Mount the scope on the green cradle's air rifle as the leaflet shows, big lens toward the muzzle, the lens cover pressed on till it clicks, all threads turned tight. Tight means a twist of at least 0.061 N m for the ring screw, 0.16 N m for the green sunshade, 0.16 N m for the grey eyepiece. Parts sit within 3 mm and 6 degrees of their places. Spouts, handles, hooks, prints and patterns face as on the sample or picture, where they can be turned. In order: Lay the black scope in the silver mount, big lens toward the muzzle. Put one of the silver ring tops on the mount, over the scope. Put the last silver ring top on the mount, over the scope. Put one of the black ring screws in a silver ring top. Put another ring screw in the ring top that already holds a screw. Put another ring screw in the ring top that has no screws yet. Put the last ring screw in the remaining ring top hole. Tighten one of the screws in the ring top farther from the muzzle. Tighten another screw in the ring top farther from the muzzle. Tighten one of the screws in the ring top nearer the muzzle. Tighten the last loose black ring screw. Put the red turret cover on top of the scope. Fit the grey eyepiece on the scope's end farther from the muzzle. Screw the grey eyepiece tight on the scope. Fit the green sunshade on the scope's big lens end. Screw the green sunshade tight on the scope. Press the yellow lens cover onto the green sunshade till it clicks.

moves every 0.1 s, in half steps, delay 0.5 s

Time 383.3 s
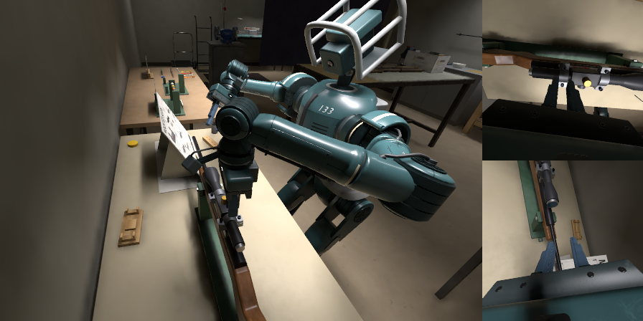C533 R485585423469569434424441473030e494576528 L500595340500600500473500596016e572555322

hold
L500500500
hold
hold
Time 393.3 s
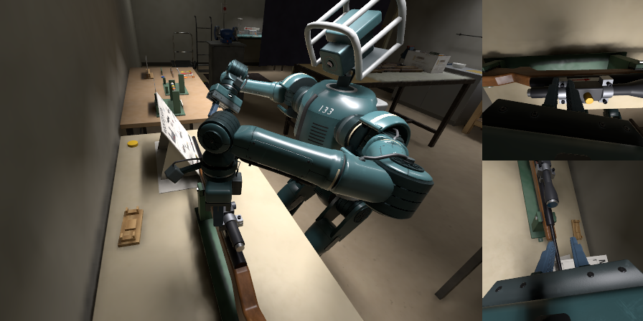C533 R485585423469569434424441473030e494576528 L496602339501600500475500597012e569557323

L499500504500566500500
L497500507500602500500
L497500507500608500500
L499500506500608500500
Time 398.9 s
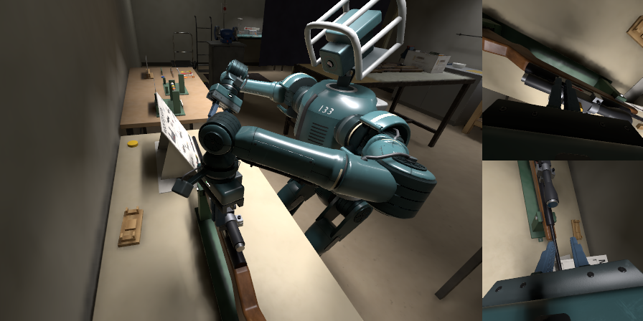C533 R485585423469569434424441473030e494576528 L496602339500600500462500593006e569557323

L501500496502392500500e508492499
L503500493500394500500
L505500495500410500488
L502498500500484500500
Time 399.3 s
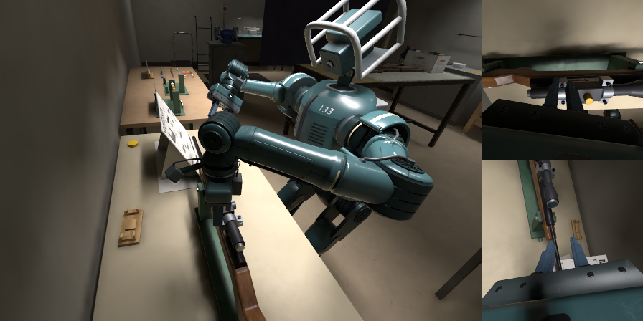C533 R485585423469569434424441473030e494576528 L496602339500600500476500597012e569558323

L496500503500562500500
L497500505500600500500
L497498505500598500500e494500503
L499498504500560500500
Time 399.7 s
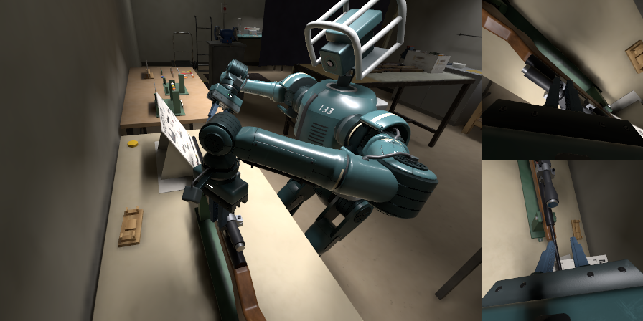C533 R485585423469569434424441473030e494576528 L497602338500600500416500554007e570556322

L500498502500522500500
L500498500500504500500
hold
hold
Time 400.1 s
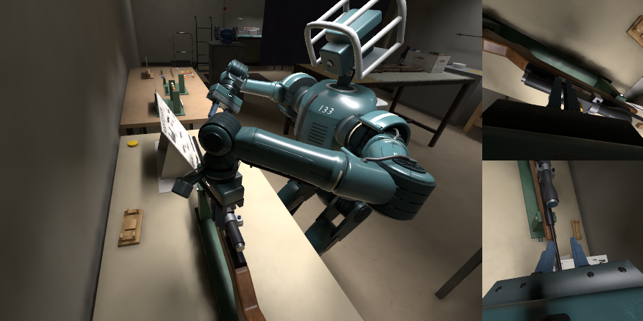C533 R485585423469569434424441473030e494576528 L496602339500600501460500592006e569557323

hold
hold
hold
hold
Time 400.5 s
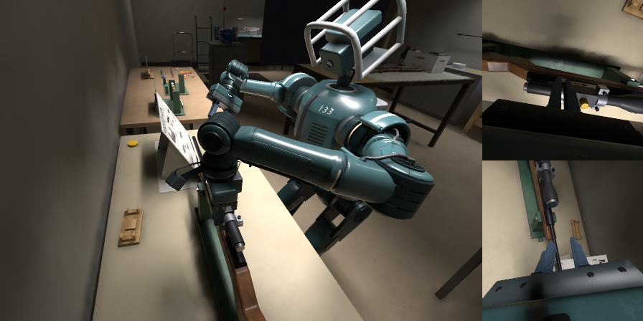C533 R485585423469569434424441473030e494576528 L496602339500600500469500595006e569557323

L500498502500544500500
L501498504500576500510
L500498500500516500506
L501498496500436500500
L501500496500400500500
L501500496500394500500e508492499
L503500495500394500500
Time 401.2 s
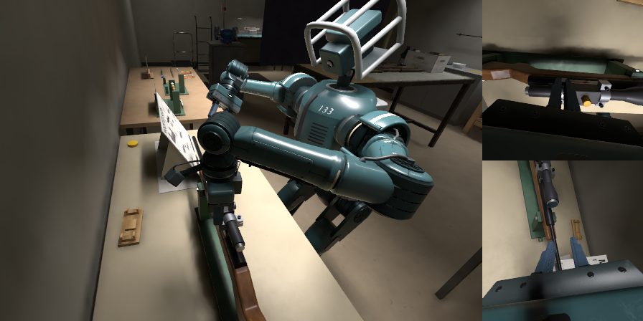C533 R485585423470569434424441473030e494576528 L496602339501600500498500600010e569558323

L505500495500408500488
L502500500500484500500
L496500503500564500500
L495502505500600500500e494500503
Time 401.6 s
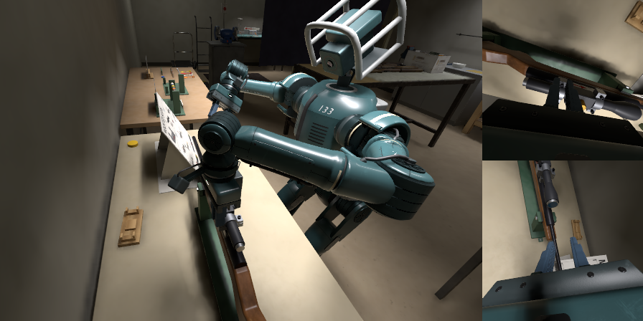C533 R485585423470569434424441473030e494576528 L496602338500600500440500580012e569557323

L497502507500606500500
L499500506500606500500
L499500506500590500510
L500500500500516500506
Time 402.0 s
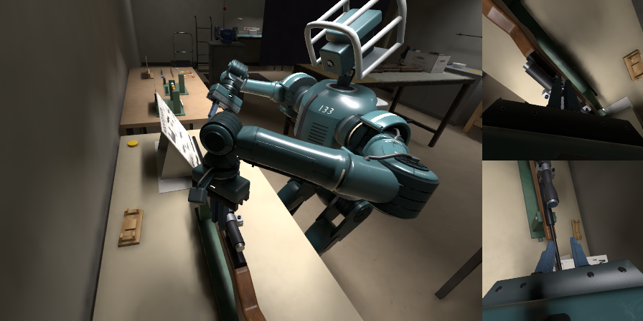C533 R485585423469569434424441473030e494576528 L497601338500600500429500570006e570557322

L501500496500438500500
L501500496500402500500
L501500496500394500500e508492499
L503500495500394500500
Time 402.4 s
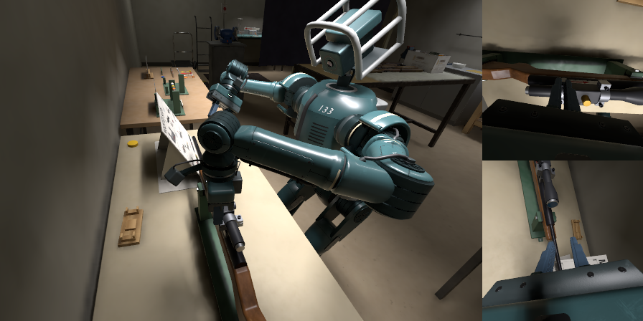C533 R485585423469569434424441473030e494576528 L496602339500600500497500600009e569558323

L505500495500408500488
L502500498500484500500
L496500503500564500500
L495500505500598500500
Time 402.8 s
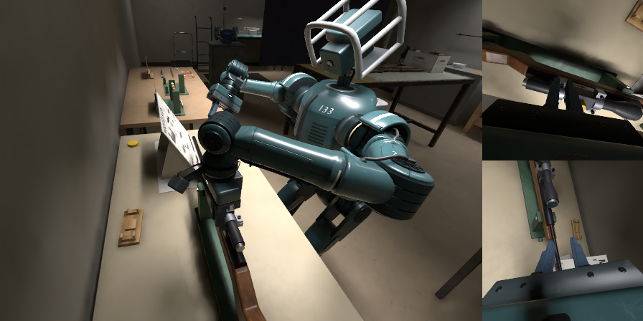C533 R485585423469569434424441473030e494576528 L496602338500600500440500580012e569557323

L497500505500606500500e496500503
L497500507500606500500
L499500504500590500510
L500500500500516500506
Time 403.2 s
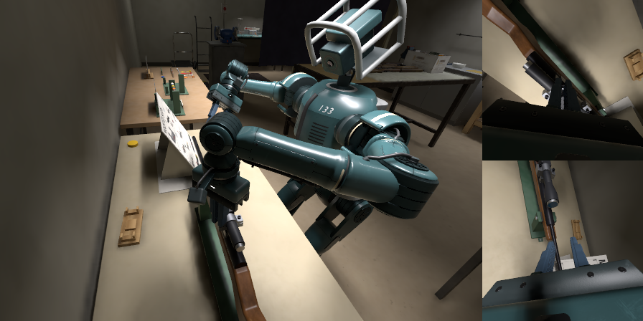C533 R485585423470569434424441473030e494576528 L497602338500600500429500571006e569557322

L499500496500436500500
L501500494500402500500
L503500495500396502500e508488499
L505500495500394502500
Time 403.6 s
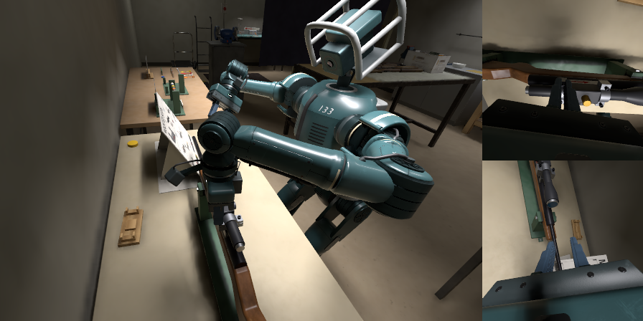C533 R485585423469569434424441473030e494576528 L496602339501600500498500600008e568558323

L506498497500410500488
L500500500500484500500
L496500503500562500500
L497500505500598498500
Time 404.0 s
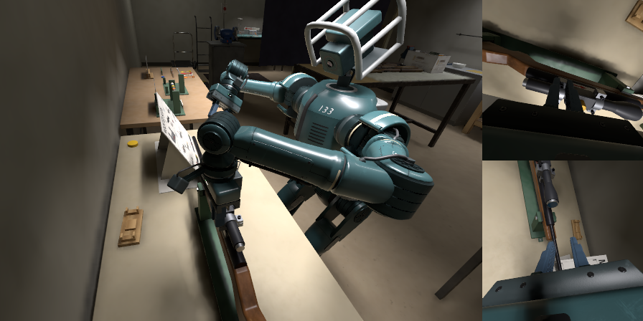C533 R485585423469569434424441473030e494576528 L496602338500600500440500580012e569556323

L497500505500606498500
L497500507500606500500
L499502506500590500510
L500500500500516500506e502498500
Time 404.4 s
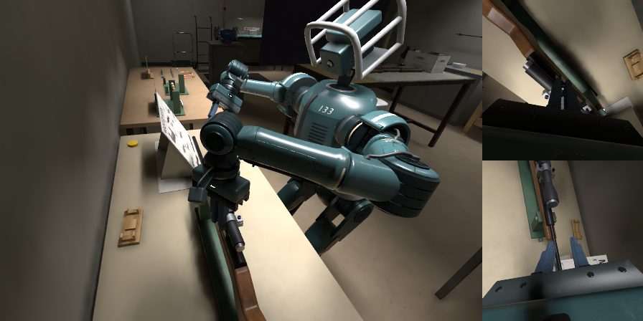C533 R485585423469569434424441473030e494576528 L497602338500600500429500571006e570556322

L501500496502436500500
L501500494500402502500
L501500494500396502500
L503500495500394500500e506486501
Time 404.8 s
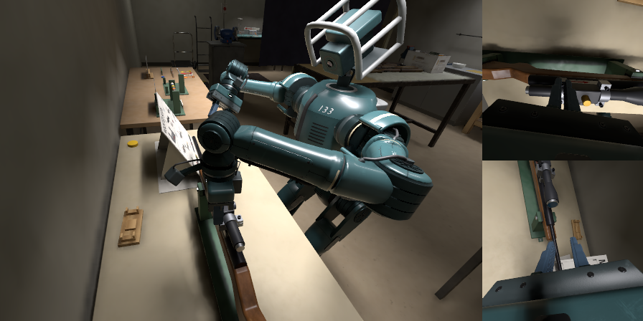C533 R485585423469569434424441473030e494576528 L496602339501600500498500600008e568558323

L506500497500410500488
L502498500500484500500
L496500503500562500500
L495500505500598500500
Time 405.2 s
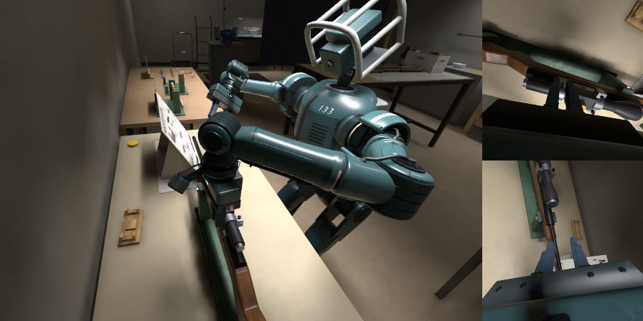C533 R485585423469569434424441473030e494576528 L496602338500600500441500580012e569557322

L497500505500606500500
L497500507500606500500
L499500504500590500510
L500500500500516500506
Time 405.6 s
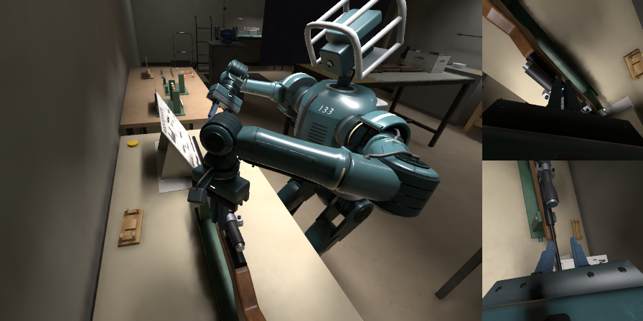C533 R485585423469569434424441473030e494576528 L497602338500600500430500571006e570556322

L501500496500436500500
L501500494500400500500e504486501
L503500495500396500500
L503498495500396500500
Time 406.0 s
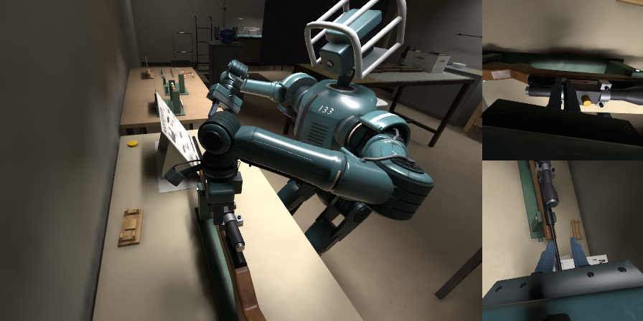C533 R485585423469569434424441473030e494576528 L496602339500600500498500600007e569558323

L503500495500410500488
L502500500500484500500
L497500505500564500500
L497500507500600500500
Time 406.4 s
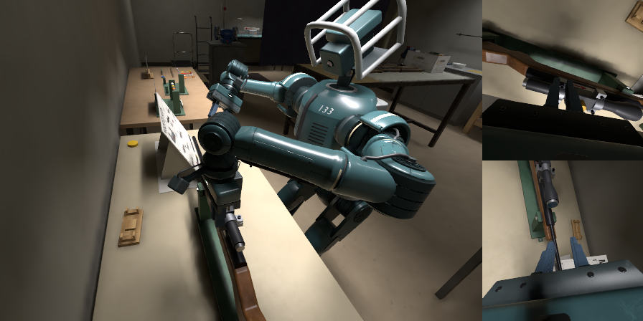C533 R485585423469569434424441473030e494576528 L497602338500600500440500580012e569556323

L497500507500606500500
L499500506500606498500
L501500506500590498510e494498503
L502500502500516500506
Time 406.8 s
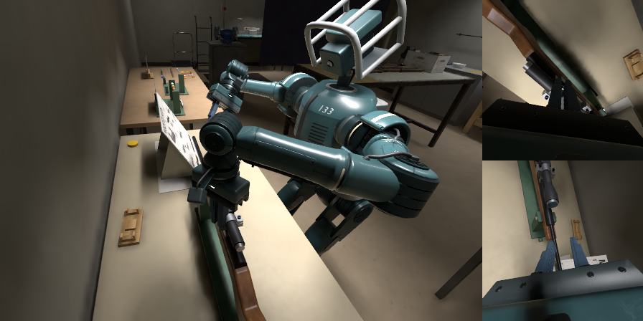C533 R485585423470569434424441473030e494576528 L497602338500600500429500571006e570557322

L501500496500438502500
L501500494500402502500
L503500493502396500500
L503500495502396500500
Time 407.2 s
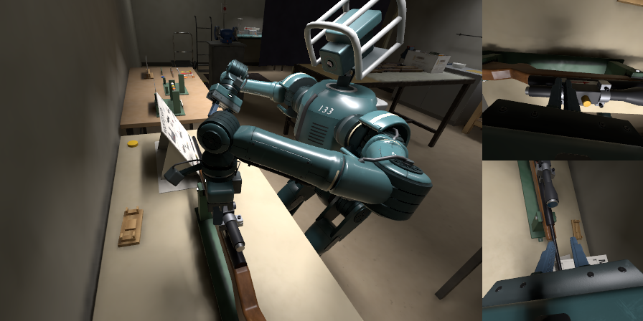C533 R485585423469569434424441473030e494576528 L496602339501600500498500600007e568558323

L503500495500410500488
L502500500500484500500
L496500503500562500500e496496503
L497500505500598498500
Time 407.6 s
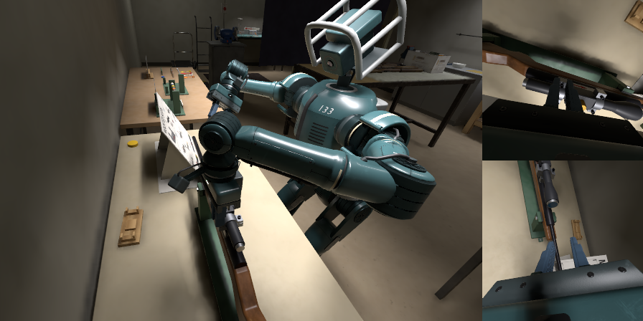C533 R485585423469569434424441473030e494576528 L497602338500600500441500581012e569557322

L497500507500596500500
L499500504500558500500
L500500502500520500500
L500500500500504500500
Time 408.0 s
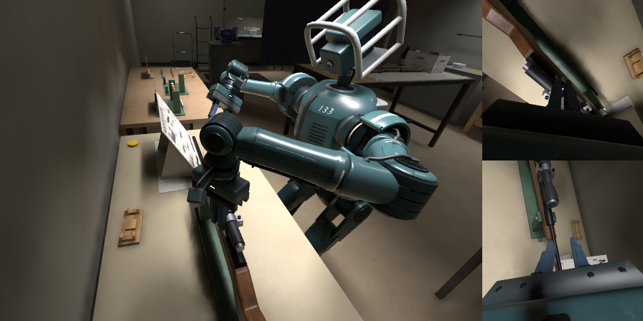C533 R485585423469569434424441473030e494576528 L497602338500600500430500572006e570557322

hold
L500500500500506500500
L500500502500544500500
L501502504500568500510
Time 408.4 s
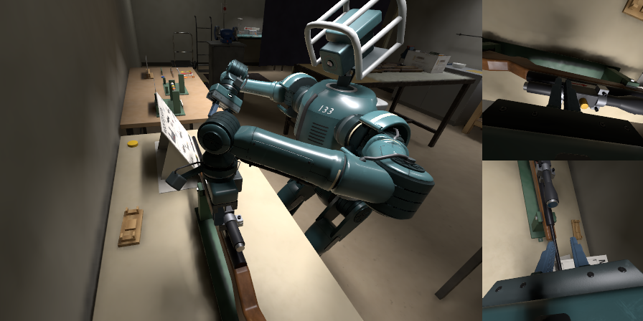C533 R485585423469569434424441473030e494576528 L496602339500600500470500595006e569557323

L500502500500512500506
L501502496500438500500
L501500496500402500500
L503500495500396500500e506486501
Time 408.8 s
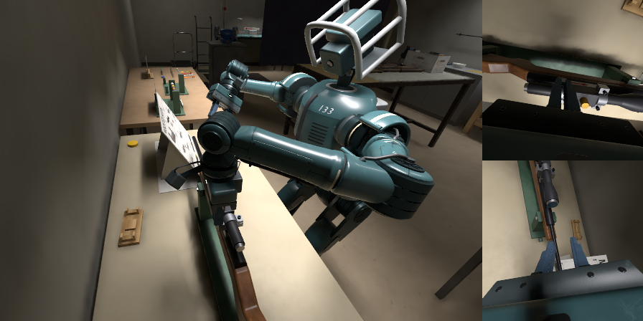C533 R485585423469569434424441473030e494576528 L496602339500600500484500599006e569558323

L503500495500398500500
L503498495500410500488
L500500500500484500500
L496500503500562500500
